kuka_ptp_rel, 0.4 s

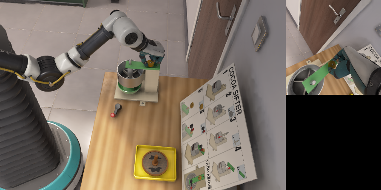R joints 40 3 84 2 -85 1, 624 -251 183, 1 1 -100, 100 -3 1, 11, tips 17 29 123, 15 65 126, 7 45 63, -10 42 56, -22 42 51. Torso joints 404. Base. Camera 244 -879 924, 30 53 -79, 90 -44 4

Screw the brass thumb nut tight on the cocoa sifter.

PTP_REL {A1 0.12, A2 -2.37, A3 -1.30, A4 -7.81, A5 0.23, A6 8.08}
GRIP(0.0)
